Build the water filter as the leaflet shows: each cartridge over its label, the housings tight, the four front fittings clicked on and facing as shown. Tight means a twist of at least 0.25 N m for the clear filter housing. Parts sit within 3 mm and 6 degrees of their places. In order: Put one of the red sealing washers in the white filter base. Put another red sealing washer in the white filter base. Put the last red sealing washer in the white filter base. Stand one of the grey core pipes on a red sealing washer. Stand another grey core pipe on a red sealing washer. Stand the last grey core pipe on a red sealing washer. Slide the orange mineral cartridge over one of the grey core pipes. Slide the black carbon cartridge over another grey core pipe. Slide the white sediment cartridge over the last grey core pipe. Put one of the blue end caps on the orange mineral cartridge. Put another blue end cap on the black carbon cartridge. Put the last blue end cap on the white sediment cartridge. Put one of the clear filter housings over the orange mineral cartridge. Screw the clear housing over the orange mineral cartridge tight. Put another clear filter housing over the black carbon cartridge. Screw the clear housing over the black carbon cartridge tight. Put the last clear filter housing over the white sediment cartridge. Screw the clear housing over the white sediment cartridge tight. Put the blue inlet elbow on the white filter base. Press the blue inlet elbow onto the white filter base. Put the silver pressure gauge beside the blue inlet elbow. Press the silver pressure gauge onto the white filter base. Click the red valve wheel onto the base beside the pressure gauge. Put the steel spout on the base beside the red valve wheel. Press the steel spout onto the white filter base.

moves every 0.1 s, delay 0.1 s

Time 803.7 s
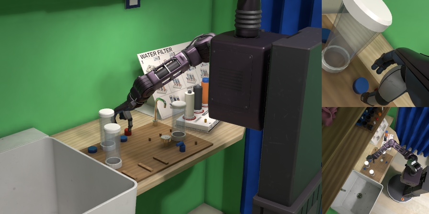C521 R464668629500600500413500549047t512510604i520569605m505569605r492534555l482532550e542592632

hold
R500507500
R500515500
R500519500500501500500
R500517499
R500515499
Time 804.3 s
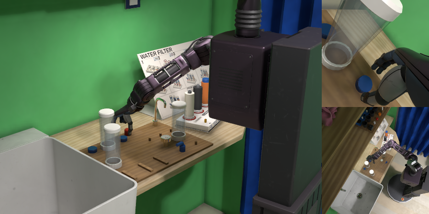C521 R464673629500600500413500549047t512510604i520569605m505569605r492534555l482532550e541595631

R500513499
R500508499
R500503499
hold
hold
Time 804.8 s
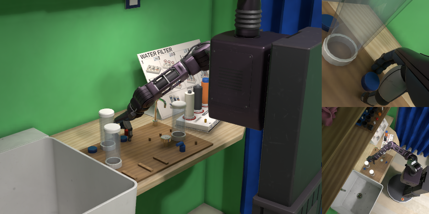C521 R464678630500600500413500550047t512510604i520569605m505569605r492534555l482532550e541599629

hold
Rt500505500i500495500m500495500
hold
Rt500505500i500495500m500495500
Rt500504500i500495500m500495500
Rt500504500i500495500m500495500
Rt500504500i500495500m500495500
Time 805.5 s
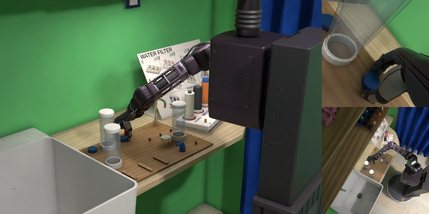C521 R464678630500600500413500550036t512515604i520563605m505563605r492534555l482532550e541599629

Rt500504500i500495500m500495500
Rt500499500i500495500m500495500
Rt501503499i500498499m500498499
Rt501511498i499496499m500497498r500500498l501501498
Rt502519495i499495498m500495497
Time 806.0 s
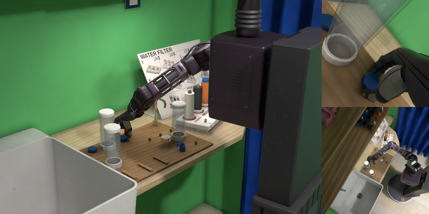C521 R464678630500600500413500550029t512516604i520557605m505557605r492534555l482533550e541599629

Rt501520495i499493498m500493497r500500497
R500492499i499491498m500491498l500500498
R501479499t501516496m500491497r500500498e503485506
R504463503500500501500r500500498l500500498e511474512
R509452510501500501500r500500498l501500498e517467515
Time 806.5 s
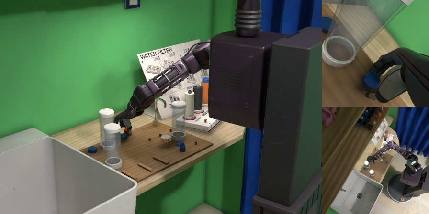C521 R464675630500600500413500550026t512520604i520558605m505558605r492534552l482533547e541596630

R515450519501499501500
R522454528501499502500t501517496r500500498l500500498
R528462534501499502500
R531467539501500502500
R532472541502500502500r500501498l500501498e540480509
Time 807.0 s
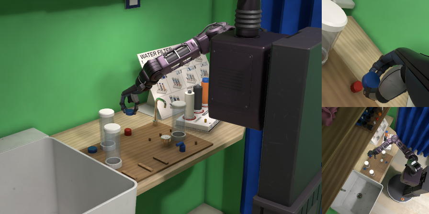C521 R473651642497600502413496549026t512519604i520557605m505558605r492534549l482533545e559580639

R533474541502500503500
R535475540502499503500
R539478539502499503500
R542481538502499503500r500501499l500501500
R545485535502500503500
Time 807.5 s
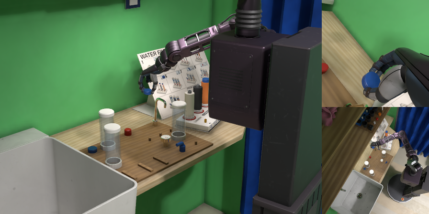C521 R491639663492600505413490548026t512519604i520557605m505558605r492534548l482534543e580574640

R548488532502500503500e541497494
R550492530502499503500
R552495528502499503500
R554498525502499503500
R554500523502500503500
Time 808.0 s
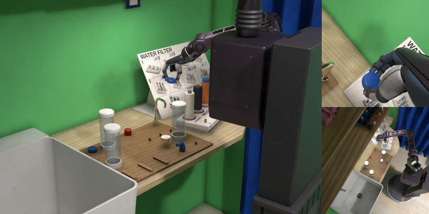C521 R513635678486599507413485547026t512519604i520557605m505558605r492535547l482535543e597575637

R554501523502499503500
R546502520502499502500
R534505514
R519506508501500501500
R507504503
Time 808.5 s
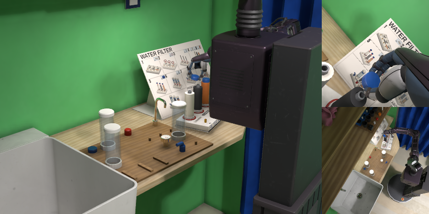C521 R537636689482598510413479546026t512519604i520557605m505558605r492535547l482535543e611579632

hold
hold
hold
hold
R501506494498500499500
R502511490497499498500
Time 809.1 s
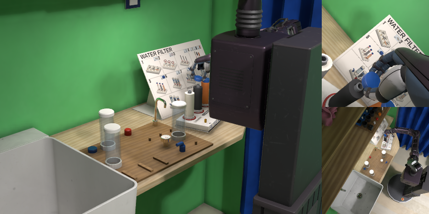C521 R539638690481598510414479546026t512519604i520557605m505558605r492535547l482535543e611579631

R502512491
R500507496499500499500
R498504499
R496501500500500499500
R496500500499500496500
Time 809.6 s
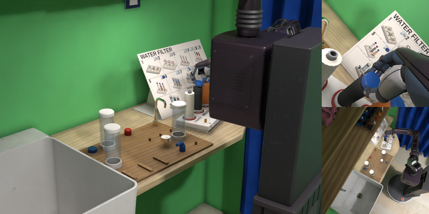C521 R539642688483598507413482546026t512519604i520557605m505558605r492535547l482535543e611579631

R496500500497500493500
R497500500495500491500
R497500500495500490500
R498500500495500490500
R498501499496500492500
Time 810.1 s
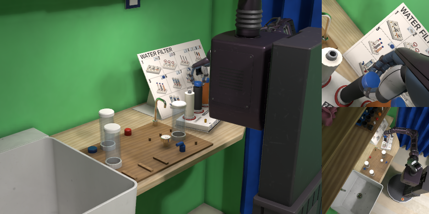C521 R538643689496600501412496546026t512519604i520557605m505558605r492535547l482535543e606578634

R500503499
R501506498
R501505498500500499500
Rt502517496m500492498r499501500
hold
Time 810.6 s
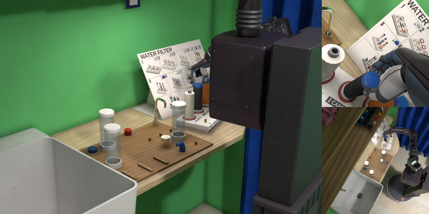C521 R539644689502600498411503546026t512519604i520557605m505558605r492535547l482535543e603578635

hold
Rt501509498i499496499m500496499
Rt499500500i500499500m500500499r501499500
Rt500498500i500502500m500502500
Rt500496500i500504500m500504500
Rt500491500i500511500m500510500r500500501l500500501
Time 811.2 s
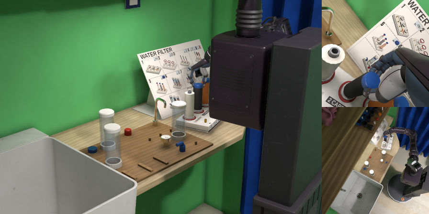C521 R539645689502600498411503546029t512517604i520558605m505559605r492535547l482535543e603578635

Ri500510500m500510500r500498503l501497503
Rt500495500i500507500m500510500r500499505l500499503
Ri500502500m500503500l500498504
Rr500500502l500500503
Rm500498500r499500504l501499504
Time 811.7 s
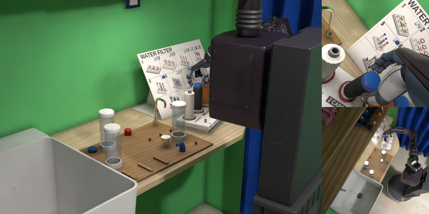C521 R539645689502600498411503546048t512509604i520569605m505570605r492534552l482533547e603578635

Rt501501500r499500502l500500501
R500498499l500500501
R500491499r500500501l500500501
R500478499
R495470493
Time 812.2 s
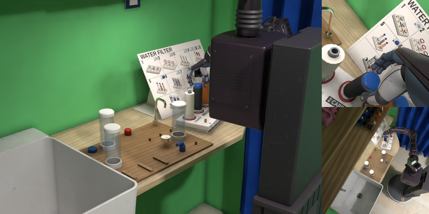C521 R539644689502600498411503546046t513510604i520569605m505569605r491534554l482533549e603578635

R488471484
R482481477
R481495476e500496499
R484503481e498497500
R491504489e498498500
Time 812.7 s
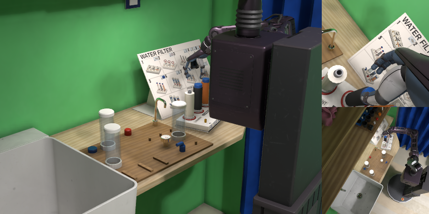C521 R533633682502600498412503547046t513510604i520569605m505569605r492534555l482533550e606576634

hold
R500500499500500501500
R500499499
hold
B500500501
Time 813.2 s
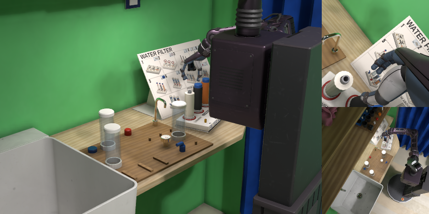C521 R531635679501600498411502547046t513510604i520569605m505569605r492534555l482533550e605575634

B502498509
B507495523
B513491539
B518488554
B521485565
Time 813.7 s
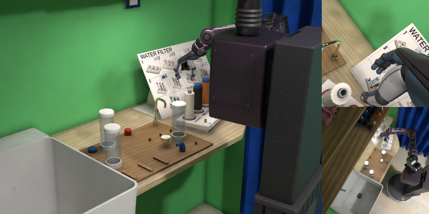C521 R522634679501600498409502541046t513510604i520569605m505569605r492534555l482533550e598575639

B523484572
B524484575
B524485572
B522486565
B518488554
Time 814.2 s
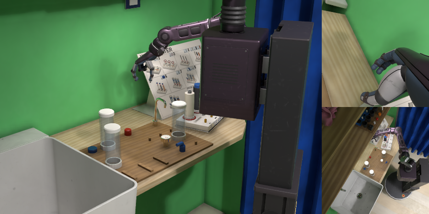C521 R477635677502600498402502518046t513510604i520569605m505569605r492534555l482533550e562575656

B513491541
B507494525
hold
hold
hold
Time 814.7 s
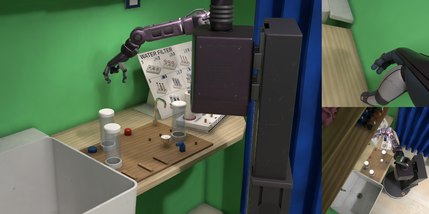C521 R455635671502600498400502505046t513510604i520569605m505569605r492534555l482533550e542575662

hold
hold
hold
hold
hold
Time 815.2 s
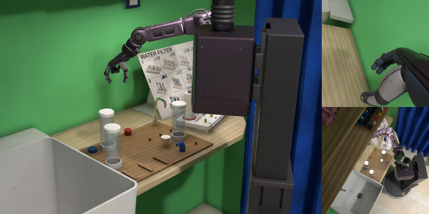C521 R456635671502600498400502505046t513510604i520569605m505569605r492534555l482533550e542575661

R493502489500491500500
R485505478500482500500
R476508466500472500500
R472509460500467501500
R471510456500464501500
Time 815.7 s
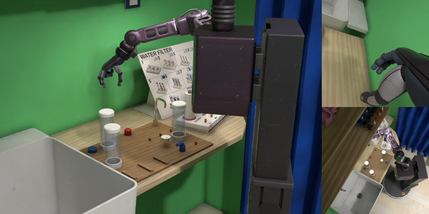C521 R449637662502600499403502478046t513510604i520569605m505569605r492534555l482533550e536575661

R474511455500463501500
R478510454500463501500
R483510453500463501500e461508486
R488510451500463501500
R493510450500463501500
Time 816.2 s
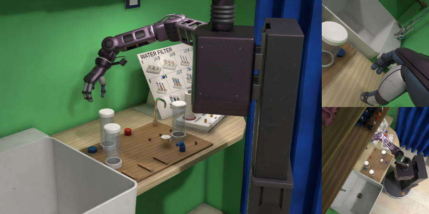C521 R438643640502600500435501424046t513510604i520569605m505569605r492534555l482533550e515579656

R498511448500463501500
R502511447500462501500
R504514448500463500500e468509478
R505519450500465500500e469510476
R504532462500474500500e475518477
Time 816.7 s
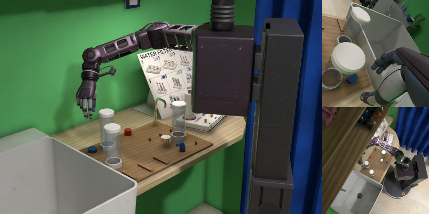C521 R437649615501600500493500400046t513510604i520569605m505569605r492534555l482533550e500584647

R503543476500484501500e482526480
R502543490500493501500e488525484
R501534497
R501519499500500500500
hold
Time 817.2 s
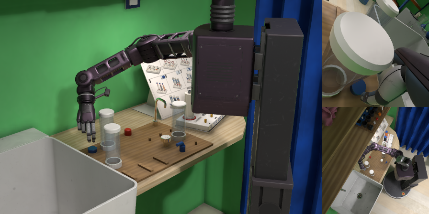C521 R438667606500600500514500401046t513510604i520569605m505569605r492534555l482533550e491594637

hold
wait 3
R500499500
hold
hold
R501499499
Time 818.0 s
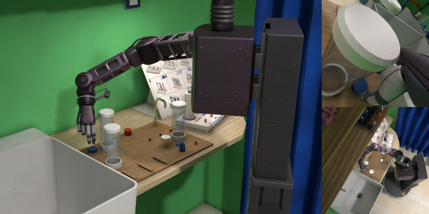C521 R438668606500600500514500401046t513510604i520569605m505569605r492534555l482533550e491595636

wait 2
R501507499
R501515500
R501519500
R501517499
R501516498
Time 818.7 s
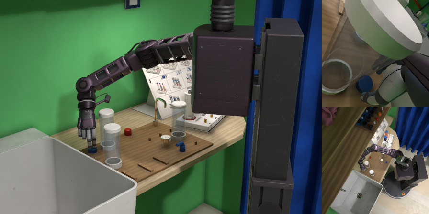C521 R438673607500600500514500401046t513510604i520569605m505569605r492534555l482533550e490598635

R501514499
R501509499
hold
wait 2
Rt500505500i500495500m500495500
R501499499
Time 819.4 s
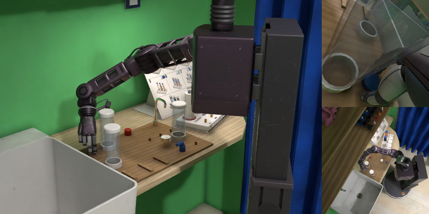C521 R438678606500600500514500401046t513510604i520569605m505569605r492534555l482533550e489602632

Rt500505500i500495500
Rt500504500i500495500m500496500
Rt500504500i500495500m500496500
Rt500504500i500495500m500496500
Rt500504500i500495500m500496500
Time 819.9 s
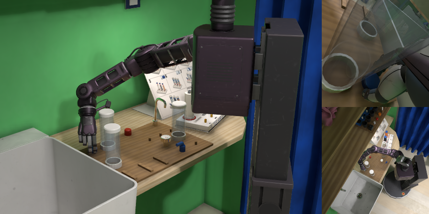C521 R438678607500600500514500401031t513517604i520560605m505561605r492534555l482533550e489602632

Rt500499500i500494500m500495500
Rt500504499i500498499m500499499
Rt501512498i499496499m500497499r500500498l500500498
Rt502520495i499495498m500495498l501500498
Ri499492498m500493498r500500497
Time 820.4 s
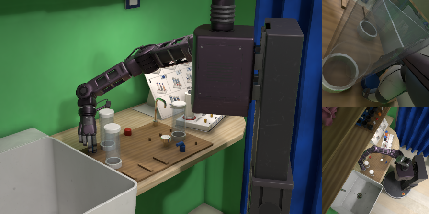C521 R438678607500600500514500401028t513518604i520558605m505559605r492534554l482533549e489602632

R501492499t501518495i499490497m500491497l501501498
R501480499t501514497i499490498m500492498r500500498
R500464499t500511498i499492498m500493498r500500498l500500498e504475515
R501452499r500500498l500500498
R501444499t501513497r500500498
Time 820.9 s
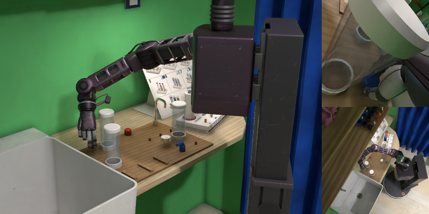C521 R438669607500600500514500401027t513519604i520558605m505559605r492534551l482533547e491594638

R501442499t502516496i498492498m500493498r500500498l500500498
R503442500500501500500t502518496i498491498m500492498r500501498e512467515
R508444503499503500500t503518495m500492497l500501498e516469517
R518454511499507500500t502515496i499492498m500493498e528475523
R532471522498512500500t502517495i499490497m500492497r500501499e545485531
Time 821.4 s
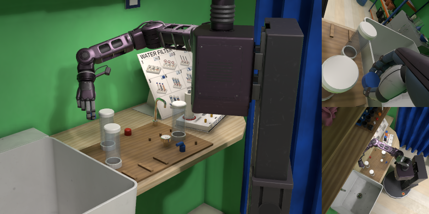C521 R440641608499600500511500401026t513519604i520558605m505559605r492534548l482534544e499579647

R543485530497517500500t502518495l500501499e560491534
R548495533496519500500
R549499533496520501500r500501499
R548501532497519501500
R548500532497519500500
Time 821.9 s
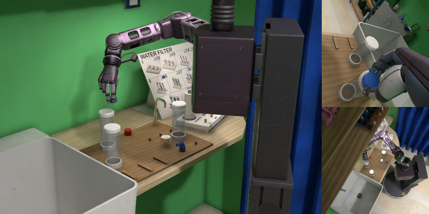C521 R461635623497600495481494402026t513519604i520558605m505559605r492536547l482535543e531578660

R548500533497519500500
R548500533497519501500
R548500533497519501500
R547500532497519501500
R547500533497519501500e558502483
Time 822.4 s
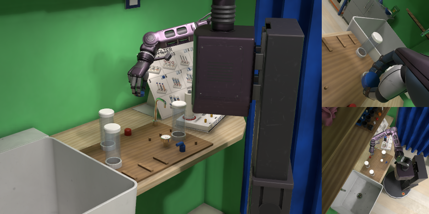C521 R483635638493599492453490412026t513519604i520558605m505559605r492536547l482535543e558578660

R547500533497519502500e556506479
R548500533498519502500e552506476
R548501532498519502500t501512497i499493498m500495498e544503476
R548500533498519502500e541502474
R546500533498519502500t502513497m500494498
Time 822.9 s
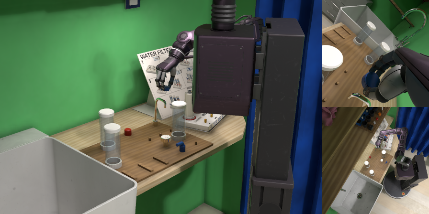C521 R507635655487599490428483433026t513519604i520558605m505559605r492536547l482535543e585580650

R545500532498519502500t502514497
R538503526498516501500
R528506519499512501500t501513497i499493499m500495499
R516507512499507500500t501514497m500494499
R506504505t501513497
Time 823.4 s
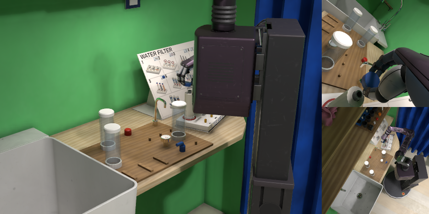C521 R527637669480598491412478457027t513519604i520558605m505559605r492536547l482535543e599582639

hold
hold
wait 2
R498500499
R497500499
hold
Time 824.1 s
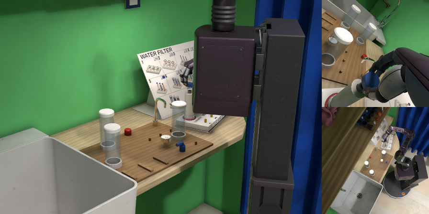C521 R529638671480598491411478459027t513519604i520558606m505559605r492536547l482535543e599582639

hold
hold
R502505499
R505510499499500500500
R504511499
R500508499
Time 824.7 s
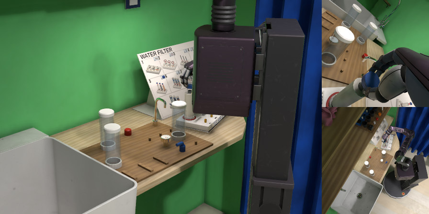C521 R530640671480598490411478459027t513519604i520558606m505559605r492536547l482535543e599584639

R497504498
R496502498501500499500
R496500497502500496500
R496500498503500493500
R496500498504500491500
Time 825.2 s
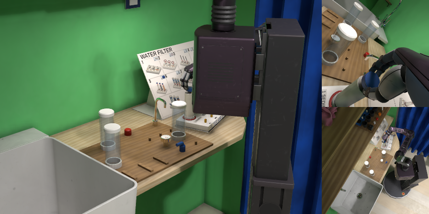C521 R529642670482598491411480459027t513519604i520558606m505559605r492536547l482535543e598584639

R496501498505500490500
R496501498505500490500
R497501498504500492500
R499504499502500495500
R500506500
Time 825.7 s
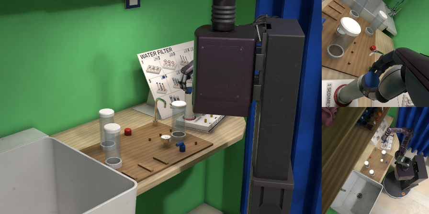C521 R529643670497600498409497459027t513519604i520558606m505559605r492536547l482535543e596577642

R501505500
hold
hold
Rt501506499i499496499m500497499
R499500499t501500500i500499500m500499500
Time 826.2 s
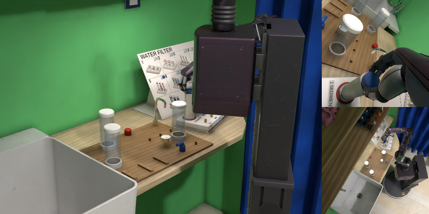C521 R529644670499600499409499459027t513519604i520558606m505559605r492536547l482535543e596577642

Rt500498500i500502500m500502500
Rt500496500i500505500m500505500
Rt499491500i500512500m500511500r500500501l500500501
Rm500509500r500497503l501498503
Rt499495500i500506500m500505500r500498505l500499503
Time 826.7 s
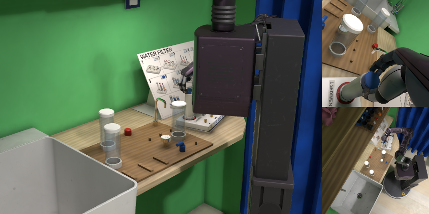C521 R529644670499600499409499459037t513514604i520563606m505564605r492536547l482535543e596577642

Rt500499500r500499503l501498505
Rr500500502
Ri499499500r500500502l500499503
R499495499
R499486499r500500502l500500501
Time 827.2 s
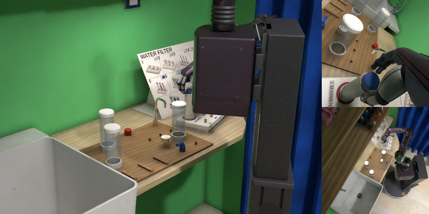C521 R529644670499600499409499459047t513510605i520569606m506569605r492534552l482533548e596577642

R499477499r500500502l500500501
R499471499
R499471499r500500502
R499475499
R498483499
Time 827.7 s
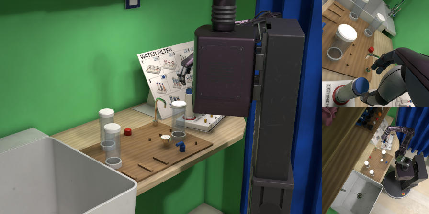C521 R529633670499600499409499459047t513510605i520569606m506569605r492534555l482533550e598573640

hold
hold
R499500499
hold
B499499499
B495494489
